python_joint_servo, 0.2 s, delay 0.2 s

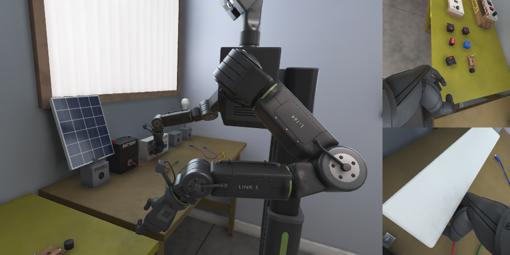R joints 39 42 -46 62 48 -75 114, 550 -378 36, 19 48 -86, -14 -85 -51, 0, tips 15 30 90, 15 48 92, 5 38 53, -8 36 47, -19 35 43. L joints -53 12 26 136 36 -48 103, 282 320 127, 72 -55 -43, -14 -72 68, 12, tips 14 -22 90, 14 -57 92, 5 -36 63, -8 -34 55, -18 -33 50. Torso joints 856. Base. Camera 41 816 477, 23 -95 -21, -97 -24 4
right.servo_j([0.673, 0.727, -0.805, 1.075, 0.838, -1.301, 1.995])
right.gripper.move(0.000)
right.move_thumb(0.015, 0.030, 0.090)
right.move_index(0.015, 0.048, 0.092)
right.move_middle(0.005, 0.038, 0.053)
right.move_ring(-0.008, 0.036, 0.047)
right.move_little(-0.019, 0.035, 0.043)
left.servo_j([-0.925, 0.202, 0.458, 2.382, 0.625, -0.833, 1.800])
left.gripper.move(0.012)
left.move_thumb(0.014, -0.022, 0.090)
left.move_index(0.014, -0.057, 0.092)
left.move_middle(0.005, -0.036, 0.063)
left.move_ring(-0.008, -0.034, 0.055)
left.move_little(-0.018, -0.033, 0.050)
torso.move(0.856)
base.move(0.000, 0.000, 0.000)

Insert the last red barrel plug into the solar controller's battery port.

right.servo_j([0.690, 0.711, -0.807, 1.043, 0.836, -1.299, 1.980])
right.gripper.move(0.004)
right.move_thumb(0.015, 0.027, 0.090)
right.move_index(0.015, 0.050, 0.092)
right.move_little(-0.018, 0.035, 0.043)
left.servo_j([-0.924, 0.203, 0.457, 2.382, 0.624, -0.835, 1.801])
left.gripper.move(0.013)
left.move_thumb(0.014, -0.021, 0.091)
left.move_index(0.015, -0.057, 0.092)
left.move_middle(0.006, -0.036, 0.063)
left.move_little(-0.018, -0.033, 0.049)
